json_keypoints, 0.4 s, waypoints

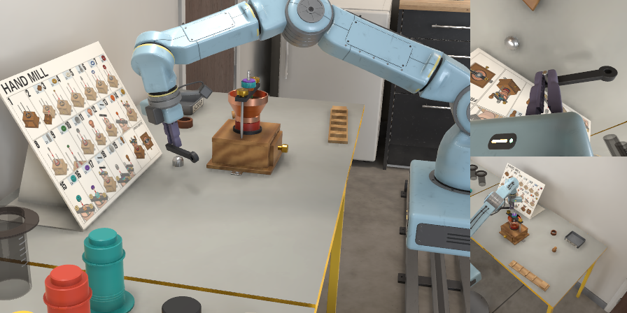R 681 161 846, -17 -15 -98, -81 59 5, 6. Base. Camera 230 1432 1312, 23 -91 -35, -97 -25 2
{"arm": {"points": [700.7, 178.4, 963.5, 691.6, 152.9, 845.8, 670.2, 168.4, 847.1]}, "base": [0.0, 0.0, 0.000]}

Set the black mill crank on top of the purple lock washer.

{"arm": {"points": [689.6, 195.0, 1008.8, 671.4, 128.9, 909.9, 652.6, 135.7, 910.8]}, "base": [0.0, -0.6, 0.000]}
